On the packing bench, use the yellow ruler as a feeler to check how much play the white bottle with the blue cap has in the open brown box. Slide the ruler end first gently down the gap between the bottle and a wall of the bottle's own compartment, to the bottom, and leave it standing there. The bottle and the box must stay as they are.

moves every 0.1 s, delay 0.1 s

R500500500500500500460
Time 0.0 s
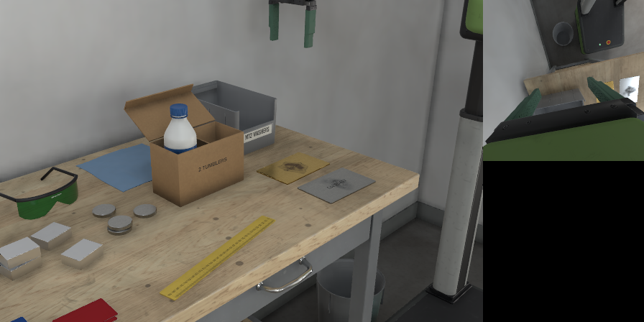C524 R531591637500600500570500429110e555524628

R495500494500504501460
R487500486499509503460
R476500474498517505460
R467499463497524506472
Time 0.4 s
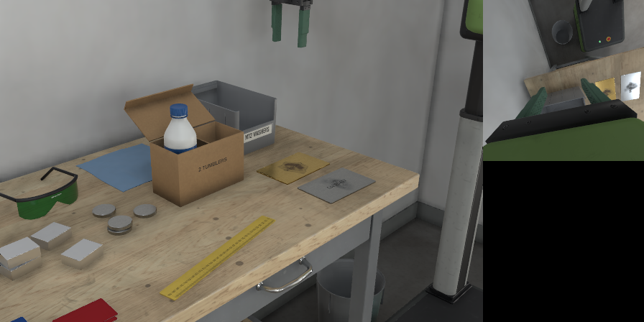C524 R529591635498600500566501425074e554524627

R460499453495530507500
R457498446493533508500
R457497441491535508500
R459496438490536508500
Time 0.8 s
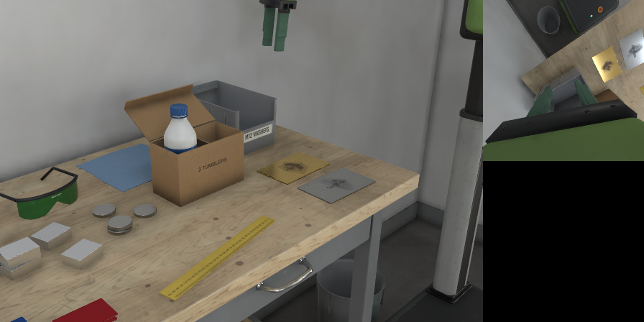C524 R517590620490599496538500408053e548524618

R460495435488536507500
R462495434487536506500
R465494432485535505500
R467493432484535504500
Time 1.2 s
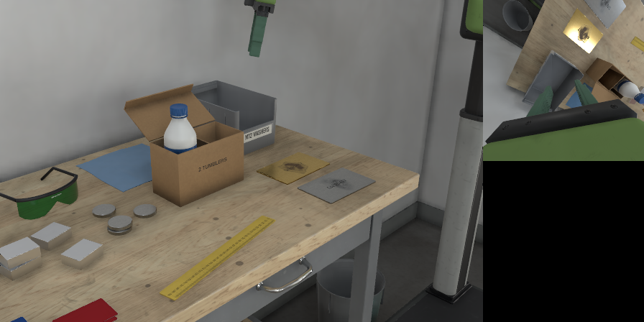C524 R504589600481598491500490400053e543524604

R470492430483534504500
R473492430482534502500
R476491428481533501500
R478491428480533500500
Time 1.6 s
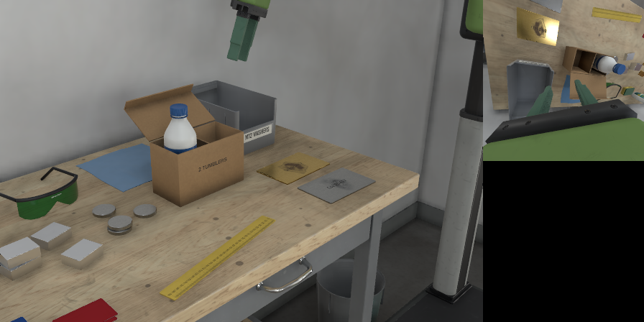C524 R495587577472595482463473411053e539524590

R480490427479533499500
R483489427478532497500
R486489426478531496500
R489488426477531495500
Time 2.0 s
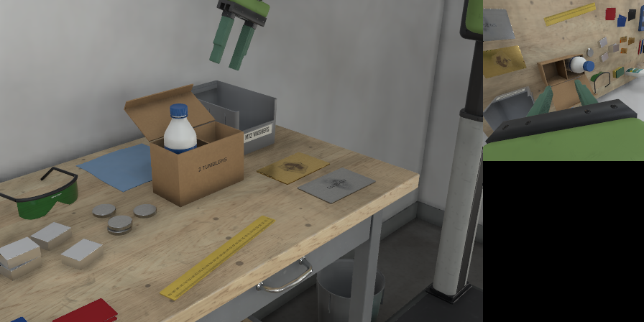C524 R489584554466590473434457438053e536524576

R491488426477530494500
R493487426476530492500
R496487427476529491500
R498487427476528490500
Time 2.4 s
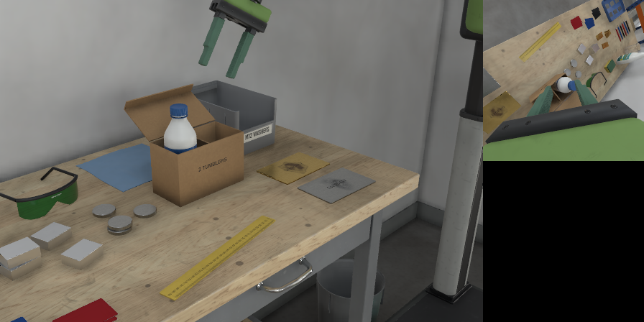C524 R486580528462584462414452480053e536524558

R501486427475527489500
R503486427475527488500
R506486428475526486500
R508486429475525485500
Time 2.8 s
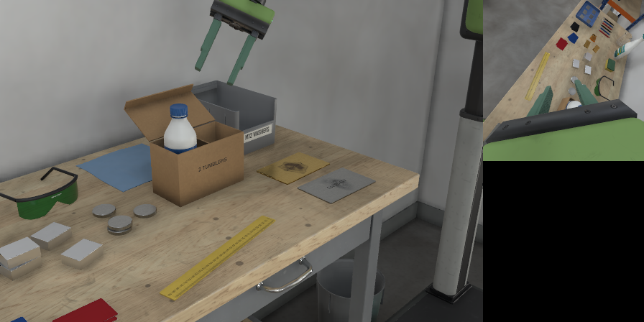C524 R486577507460579454409462514053e537524548

R509485431476524485500
R511486436477522485500
R511487444480519486500
R510489455483515488500
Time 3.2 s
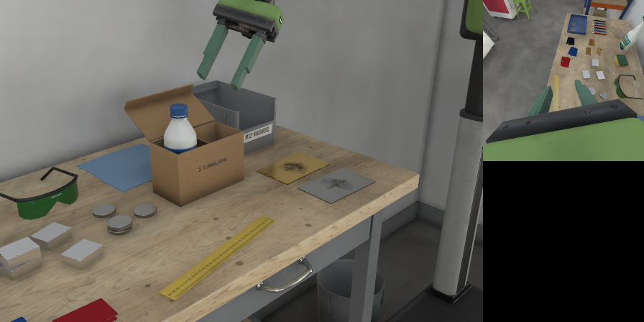C524 R489572485459573445412485546053e539524534

R507492469488510491500
R504495483
R502498493497502498500
hold
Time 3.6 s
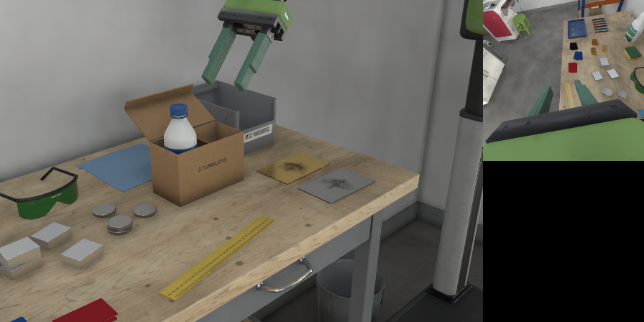C524 R491570476459570441417500556053e541524527

R500499499
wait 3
R500501500
R500504500e500504500
R500509500e500509500
R500515500e500515500
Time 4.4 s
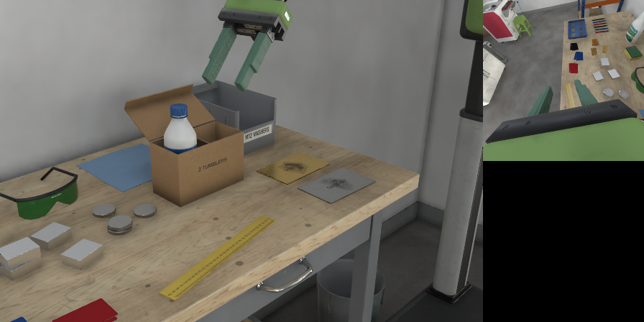C524 R491570475459569441417500557053e541524526

R500520500e500520500
R500525500e500524500
R500530500e499527499
R500534500e498529498
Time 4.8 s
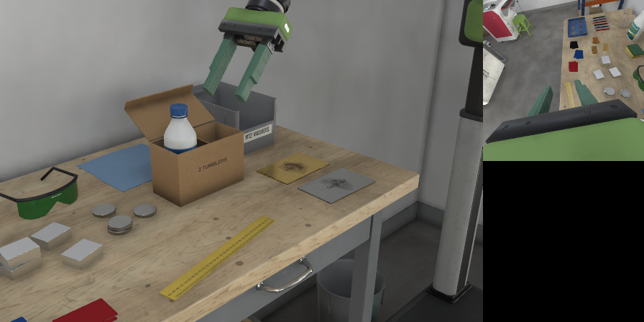C524 R491576475459569441417500556053e541529526

R500537500e497530497
R500537500e498530497
R500535500e499530498
R500534500e499530499
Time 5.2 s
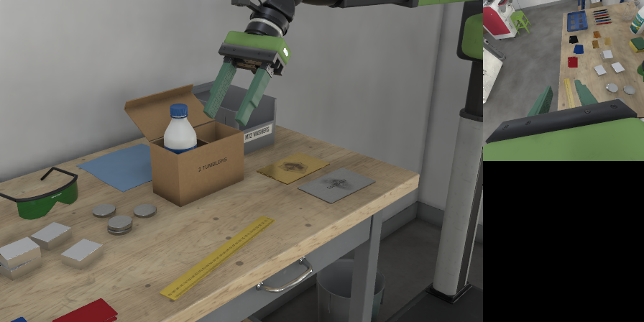C524 R491588475460571442417500557053e541542526

R500533500e499530500
R499533500e499530500
R499533500e499530500
R500533500e500530500
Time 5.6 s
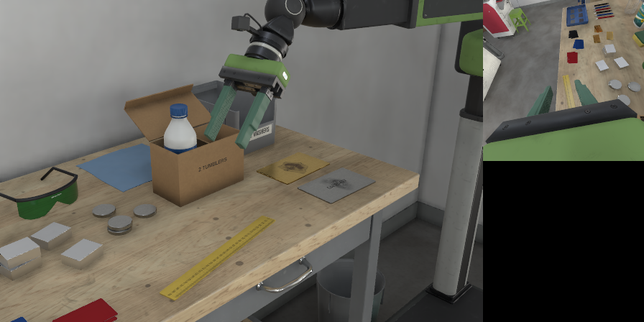C524 R491597475460571442417500556053e541549526

R500533500e500530499
R500534500e500530499
R500534500e500530499
R500534500e500530499
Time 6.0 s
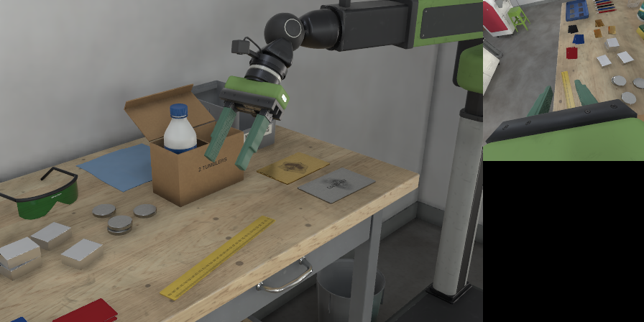C524 R491606475460571442418500557053e540559526

R500533500e500530500
R500533500e500530500
R500534500e500530499
R500533500e500530500
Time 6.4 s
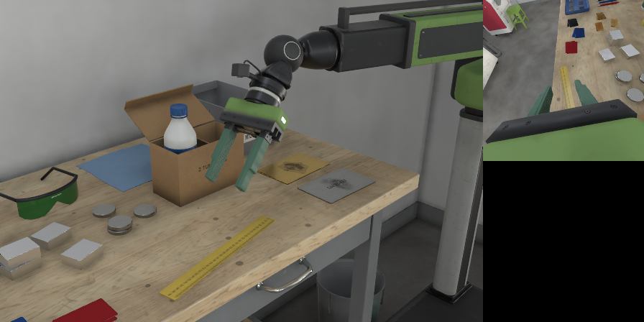C524 R491617475460571442417500556053e540569526

R500533500e500530500
R500533500e500530500
R500534500e499530499
R500534500e499530499
